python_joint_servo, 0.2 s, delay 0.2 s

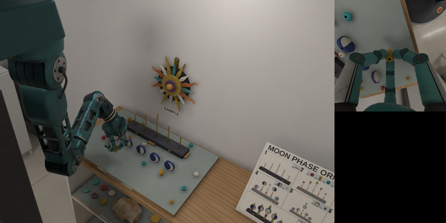R joints -19 -2 114 -40 -99 -113, 380 30 116, 0 0 -100, -51 86 0, 11, tips 0 -16 152, 11 7 152, -11 7 151. Torso joints 811. Base. Camera -302 -552 952, 72 37 -58, 50 -86 8
arm.servo_j([-0.331, -0.036, 1.982, -0.692, -1.730, -1.967])
arm.gripper.move(0.011)
arm.move_thumb(0.000, -0.016, 0.152)
arm.move_index(0.011, 0.007, 0.152)
arm.move_middle(-0.011, 0.007, 0.151)
torso.move(0.811)
base.move(0.000, 0.000, 0.000)

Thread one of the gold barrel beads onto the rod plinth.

arm.servo_j([-0.266, 0.220, 1.935, -0.704, -1.855, -2.152])
arm.gripper.move(0.000)
arm.move_thumb(0.000, -0.004, 0.146)
arm.move_index(-0.002, 0.000, 0.143)
arm.move_middle(0.002, 0.000, 0.143)
